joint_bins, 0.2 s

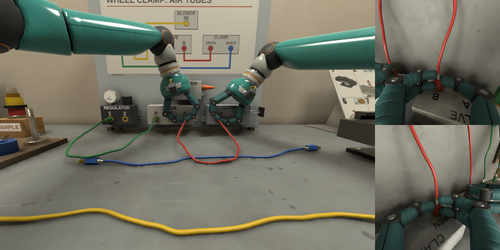R joints 93 51 -54 68 104 -70 -60, 656 -94 52, 12 59 -80, -7 80 59, 5, tips 0 -13 130, 12 8 130, -12 10 131. L joints 105 34 -61 61 85 -79 -44, 656 6 52, 16 -28 -95, 7 96 -27, 5, tips 0 13 130, 12 -8 130, -12 -10 131. Torso joints 405. Base. Head 0 12. Camera 192 0 137, 98 0 -21, 0 -100 0

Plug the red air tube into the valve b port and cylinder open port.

128 128 128 128 128 127 128 0 128 120 132 128 136 131 128 137 131 128 129 128 129 128 128 129 0 128 137 133 128 118 132 128 119 132 128 128 128 128 128 128
